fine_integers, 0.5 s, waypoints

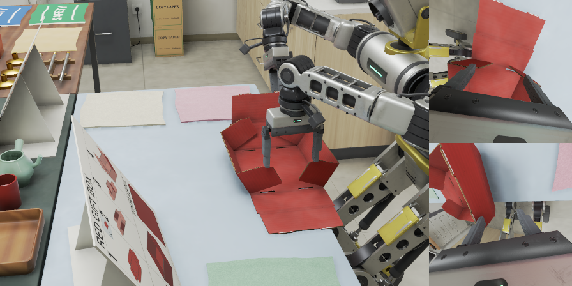R 347 -90 117, 0 49 -87, 0 -87 -49, 69. L 407 242 103, -1 0 -100, 100 5 -1, 105. Base. Camera 753 1302 739, -14 -87 -48, -99 16 -1
34650,-8975,11735,-26300,-65,48,6932,40687,24197,10316,-21653,-22690,47,10473,0,0,0

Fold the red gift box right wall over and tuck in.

34650,-8977,11714,-26192,-212,27,6935,40687,24197,9516,-21673,-22683,41,8516,-97,0,0
